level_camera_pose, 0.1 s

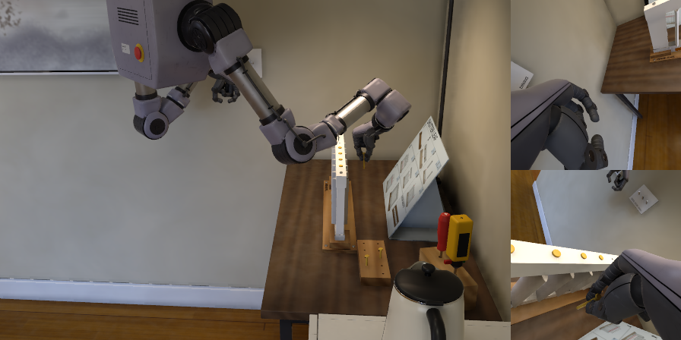R 312 625 1629, 9 98 17, -56 -10 82, 0, tips 15 40 125, 21 53 126, 5 44 65, -12 42 58, -28 40 52. L -130 547 2008, -13 99 -3, -80 -12 -58, 9, tips 15 -29 108, 22 -63 109, 5 -43 74, -11 -40 66, -27 -37 60. Base. Camera 853, -1 37 93, 100 3 0
R578656657509598517444490582000t500500500i500500500m500500500r500500500l500500500 L468637752487599497420488442009t500500500i500500500m500500500r500500500l500500500 B500500500

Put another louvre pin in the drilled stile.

R578648670510598517448491585000t502508498i500493497 Lm500500499r500500499l500500499
